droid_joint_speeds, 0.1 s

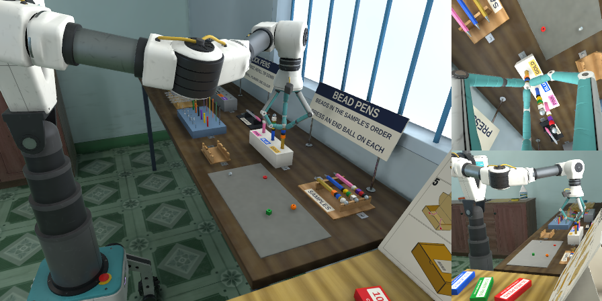R joints 78 13 -75 68 72 -95 -76, 704 -42 94, 0 0 -100, -62 78 0, 12, tips 0 -11 166, 11 6 167, -11 6 167. Torso joints 346. Base. Camera 332 -883 506, 19 87 -46, 98 -22 0

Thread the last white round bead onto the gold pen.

[-0.01, 0.03, 0.01, 0.06, 0.00, -0.01, 0.02, 0.91, 0.000, 0.000, 0.000, 0.015, 0.000, 0.002, -0.015, 0.000, 0.001, 0.000, 0.000, 0.000, 0.00]
